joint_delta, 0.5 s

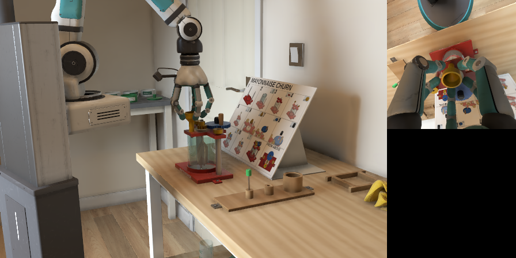R joints 36 -2 140 1 43 -35, 328 -186 1043, 0 2 -100, 100 -3 0, 49, tips 0 -33 146, 31 -10 146, 19 26 146, -19 27 146, -31 -10 146. Torso joints 746. Base. Camera -539 -1160 1285, 65 73 -22, 74 -67 -3

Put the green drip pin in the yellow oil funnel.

R541445489501528489485t500505500i495501500m496495500r506492501l505502500 B500500500
